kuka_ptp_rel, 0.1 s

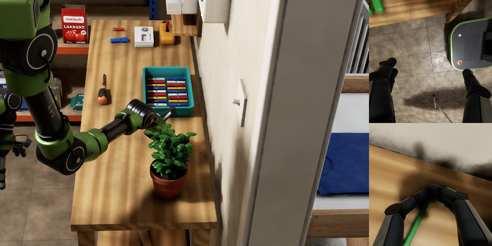R joints 38 8 76 7 -40 103, 477 -619 21, -2 -69 -73, -93 -25 26, 7, tips 0 -14 144, 12 4 145, -12 16 147. L joints -37 18 64 18 -115 26, 408 -73 -10, 3 -6 -100, -97 23 -5, 126, tips 0 75 145, 12 -74 147, -12 -74 147. Torso joints 682. Camera -1097 -466 1335, 79 -8 -61, -7 -100 5

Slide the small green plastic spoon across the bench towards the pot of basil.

R: PTP_REL {A1 0.19, A2 -0.83, A3 0.89, A4 -0.08, A5 0.14, A6 0.11}
R: GRIP(0.0)
